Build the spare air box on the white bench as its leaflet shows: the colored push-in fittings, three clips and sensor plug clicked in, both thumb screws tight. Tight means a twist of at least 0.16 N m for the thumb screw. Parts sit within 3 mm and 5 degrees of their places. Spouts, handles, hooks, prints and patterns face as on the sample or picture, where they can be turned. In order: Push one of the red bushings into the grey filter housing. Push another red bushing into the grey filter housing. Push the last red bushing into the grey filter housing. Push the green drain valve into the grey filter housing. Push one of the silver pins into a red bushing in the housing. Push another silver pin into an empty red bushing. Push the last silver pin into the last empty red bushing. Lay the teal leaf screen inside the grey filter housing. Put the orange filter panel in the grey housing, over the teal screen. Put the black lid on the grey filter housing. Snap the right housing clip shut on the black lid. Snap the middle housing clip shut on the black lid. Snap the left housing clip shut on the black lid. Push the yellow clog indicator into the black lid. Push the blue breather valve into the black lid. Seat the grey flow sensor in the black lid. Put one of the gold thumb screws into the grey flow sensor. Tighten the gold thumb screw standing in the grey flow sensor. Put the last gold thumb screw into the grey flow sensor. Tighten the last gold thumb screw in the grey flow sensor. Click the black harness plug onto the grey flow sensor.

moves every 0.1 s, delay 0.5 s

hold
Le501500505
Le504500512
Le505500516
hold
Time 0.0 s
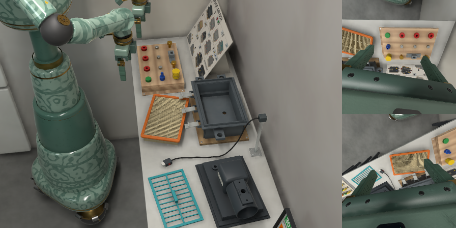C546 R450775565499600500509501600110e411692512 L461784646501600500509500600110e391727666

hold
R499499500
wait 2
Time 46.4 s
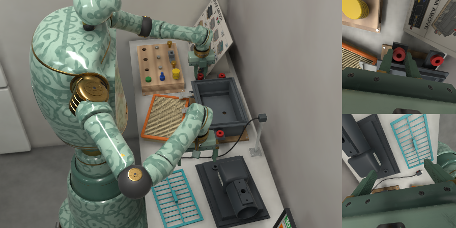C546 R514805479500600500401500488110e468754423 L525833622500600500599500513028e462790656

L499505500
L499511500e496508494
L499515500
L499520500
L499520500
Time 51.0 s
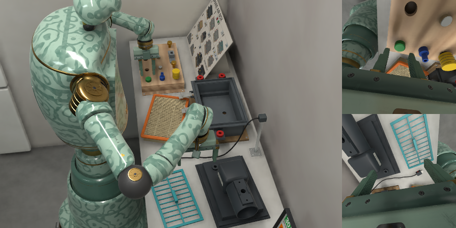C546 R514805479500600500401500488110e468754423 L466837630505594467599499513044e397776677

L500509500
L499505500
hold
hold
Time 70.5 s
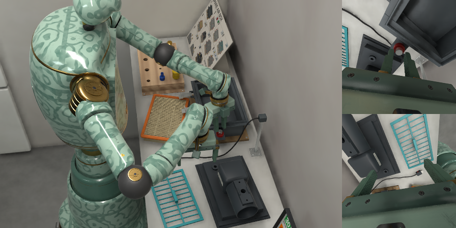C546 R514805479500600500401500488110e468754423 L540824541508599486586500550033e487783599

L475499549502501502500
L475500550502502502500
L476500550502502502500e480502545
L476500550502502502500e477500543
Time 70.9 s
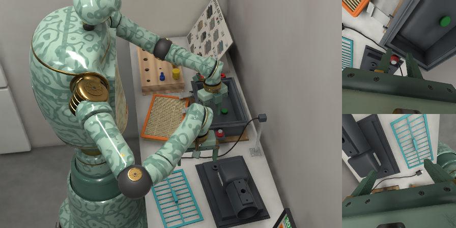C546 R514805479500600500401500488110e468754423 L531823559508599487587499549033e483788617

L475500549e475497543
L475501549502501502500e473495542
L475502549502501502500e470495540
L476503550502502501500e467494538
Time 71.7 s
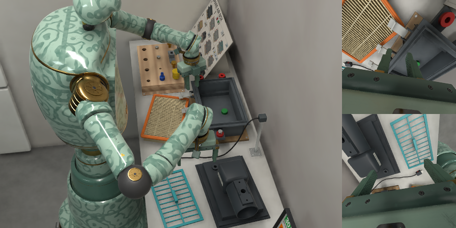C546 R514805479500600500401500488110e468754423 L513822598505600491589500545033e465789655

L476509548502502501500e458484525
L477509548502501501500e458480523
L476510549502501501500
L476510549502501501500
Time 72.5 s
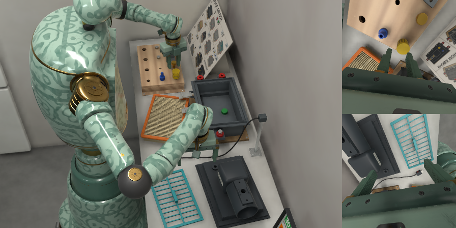C546 R514805479500600500401500488110e468754423 L492829641502600496591500541033e431777679

Re500501500 L481509538e523416505
L487510528501501500500
L492512519501500500500
L494512508
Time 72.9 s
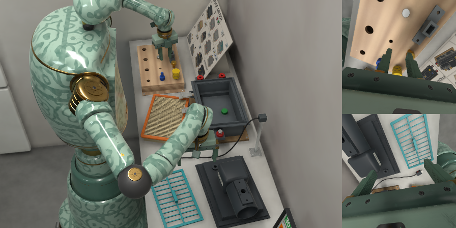C546 R514805479500600500401500488110e468754423 L484833659501600498592500539033e419757687

hold
hold
L500500499
hold
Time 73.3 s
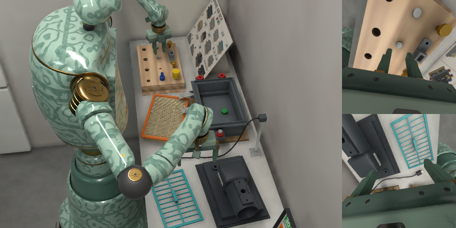C546 R514805479500600500401500488110e468755423 L478837671500600500593499538033e425736689

hold
L500501500
L500504500
L499508500
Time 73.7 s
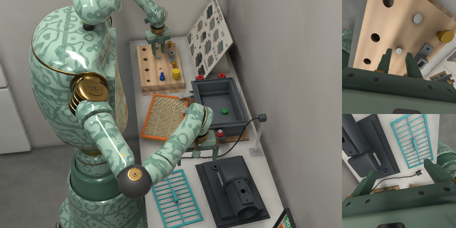C546 R514805479500600500401500488110e468755423 L478839672500600500593500538033e424738689

L499513500
L500513499
L500510499
L500505500
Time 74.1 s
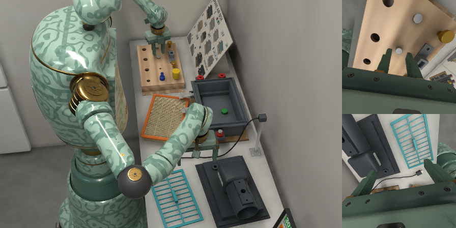C546 R514805479500600500401500488110e468755423 L478840672500600500593500538033e424739689

hold
hold
L500500500501499500467
hold
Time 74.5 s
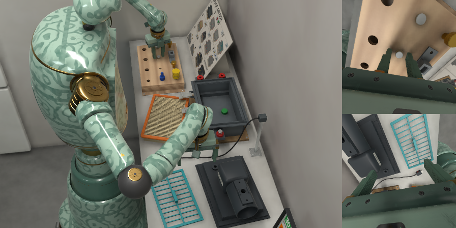C546 R514805479500600500401500488110e468755423 L477845672500600500593500538033e420749688

L500499499500500500500
hold
hold
L499500500
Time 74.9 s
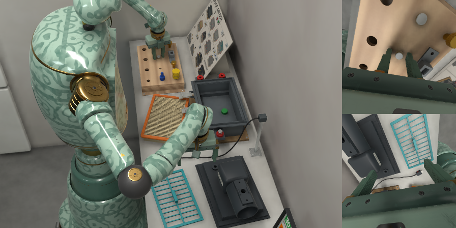C546 R514805479500600500401500488110e468755423 L477845672500600501592500538017e420750688

hold
hold
hold
hold
hold
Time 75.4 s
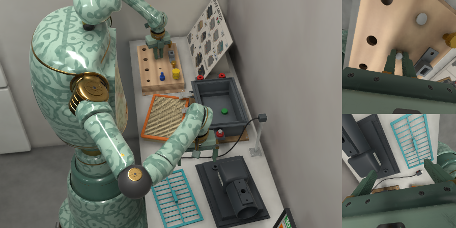C546 R514805479500600500401500488110e468755423 L477845672500600501592500538016e420750688

Le504496499
hold
L500499499
L500496499
L500492499
L500485499
Re500500500 L500478499e504474501
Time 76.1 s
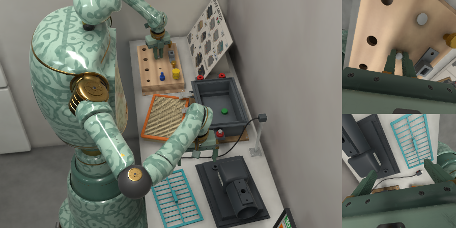C546 R514805479500600500401500488110e468755423 L477845672500600501592500538016e421749688

L501472499e503472499
L504469497
L510472492500502500500
L519478485500503500500
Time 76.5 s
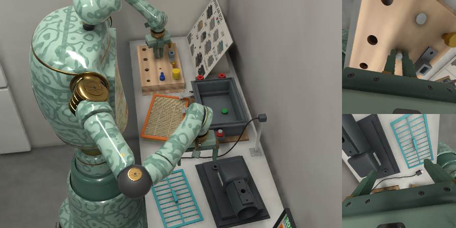C546 R514805479500600500401500488110e468755423 L477842672500600501592500538016e422744689

L529485477499503500500
L537491472500503500500
L541494470500504500500
L546494466501505500500
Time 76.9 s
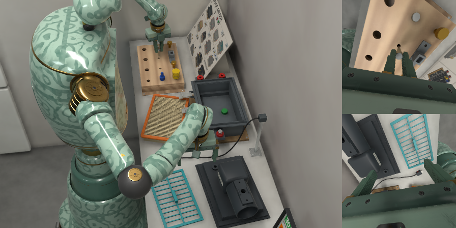C546 R514805479500600500401500488110e468755423 L479831671500600501592499538016e422735689

L547494464501505499500
L545494464500505499500
L544494465500505499500
L544494466500505500500
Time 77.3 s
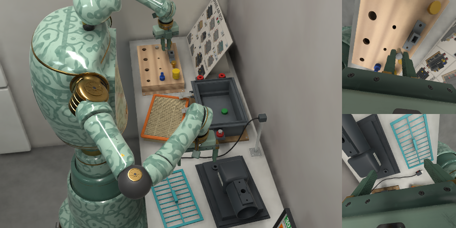C546 R514805479500600500401500488110e468755423 L491826661500600500594500533016e426764685

L544495465500505499500
L544495465500504499500
L544495467500504499500e543505463
L544494470500505499500e541502460
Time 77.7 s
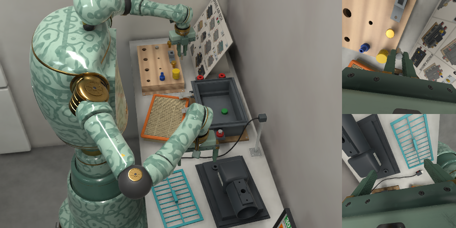C546 R514805479500600500401500488110e468755423 L510823646500600500596500526016e447778675

L546496480500505499500
L547498492500504499500
L535505499500503499500
L518511502
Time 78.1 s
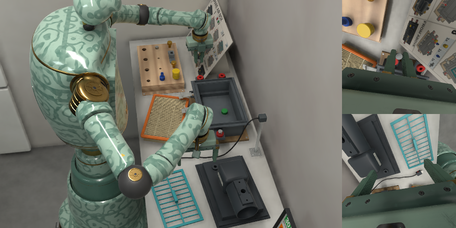C546 R514805479500600500401500488110e468755423 L528821632500600501598500520016e467781660

L505511503
hold
hold
hold
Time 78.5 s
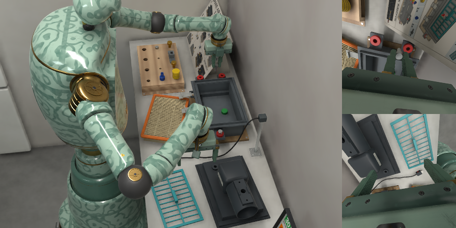C546 R514805479500600500401500488110e468754423 L547820625500600501599500513016e481779645

L499504500499500501500
L499507500498500501500
L499510500
L499511501
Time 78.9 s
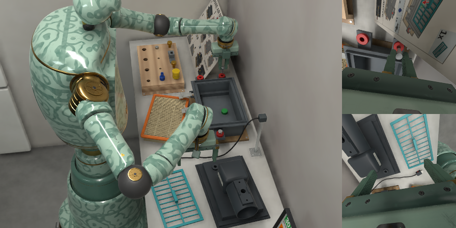C546 R514805479500600500401500488110e468755423 L550823625501600501599499513016e481779644

L499513500
L499515500
L499520500
L499524500
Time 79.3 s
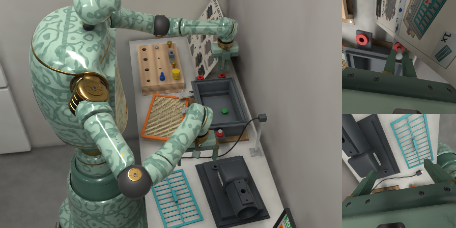C546 R514805479500600500401500488110e468755423 L550825625500600499599500513016e481780643

L499522500
L499517500
hold
hold
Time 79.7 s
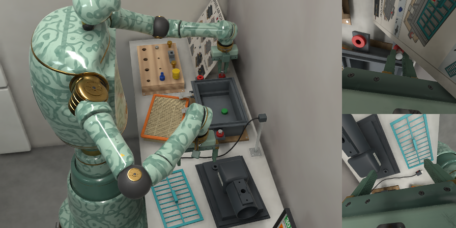C546 R513805479500600500401500488110e468754423 L550830625500600499599500513016e480782642

L498512501
L499507501
L499503501
L499500500
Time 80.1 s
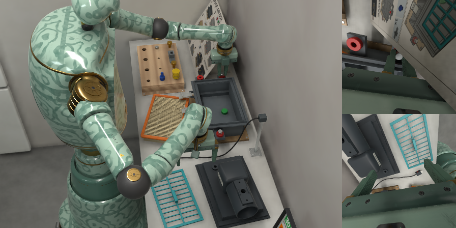C546 R513805479500600500401500488110e468754423 L550832625501600499599499512017e480783641

L499499500
hold
hold
L499499500500500500510
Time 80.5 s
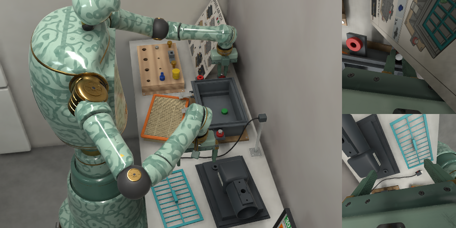C546 R513805479500600500401500488110e468755423 L550833625500600499599500512016e480783642

L499499500500500500508
hold
hold
hold
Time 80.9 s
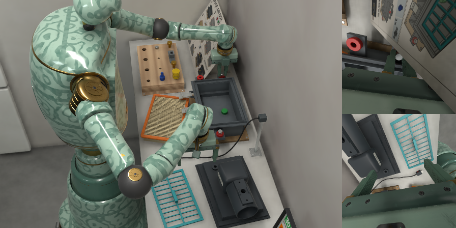C546 R514805479500600500401500488110e468755423 L550833625500600499599500513016e480783642

hold
L500495500
L500489500
L500480501
L499472500
L498464501
L497461501
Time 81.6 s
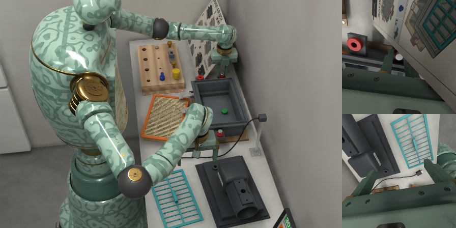C546 R514805479500600500401500488110e468754423 L550832625500600499599500513024e480783642

L490467505
L481478509500500501509
L469492514
L460502518500500500500e469508533
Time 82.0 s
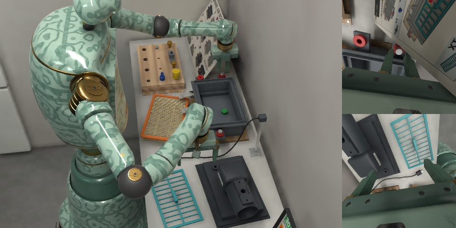C546 R514805479500600500401500488110e468755423 L550823625500600499599500513024e481779645

L454510521e461511534
L452513522e457508533
L451514523e455504531
L452514523e454501528
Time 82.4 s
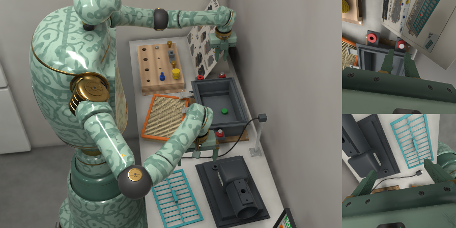C546 R514805479500600500401500488110e468754423 L545811628500600499599500513033e477775654

L454514526e452498526
L456514528e452494524
L459514531e452490522
L461514533e453484520
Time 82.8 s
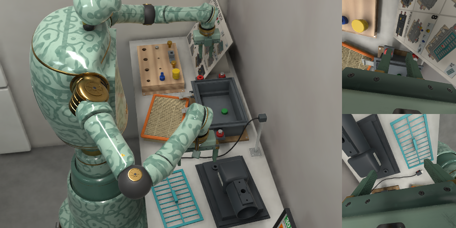C546 R514805479500600500401500488110e468755423 L526815636501600500599499513033e460779668

L463514537e455478518
L465514540501499501500e458473516
L467513542e463466514
L470513543501500500500e466474508
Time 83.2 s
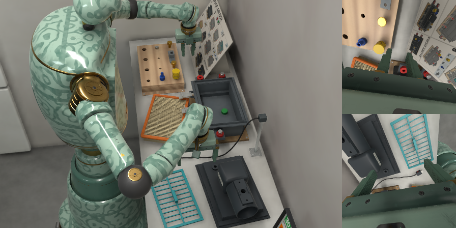C546 R514805479500600500401500488110e468755423 L508821647501600499599499512033e439777678

L471513544e466490501
L470514544e466508494
L470514545e468518489
L472514542
